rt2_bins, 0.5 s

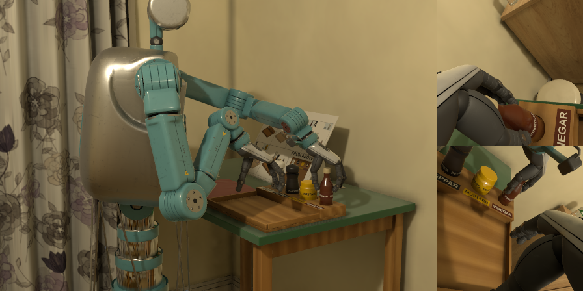R 348 -120 892, 0 0 -100, 100 0 0, 96, tips 15 -12 123, 21 106 124, 4 106 125. L 569 -63 870, 0 0 -100, -94 35 0, 37, tips 15 -19 124, 21 -71 126, 4 -70 125. Base. Camera 15 -1685 1294, 14 98 -17, 99 -14 -1

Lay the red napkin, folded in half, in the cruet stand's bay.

0 128 128 128 128 128 128 0 128 128 128 128 128 128 128 128 128 128 128 128 128 128 128 102 128 136 128 128 118 128 128 119 128 128 128 128
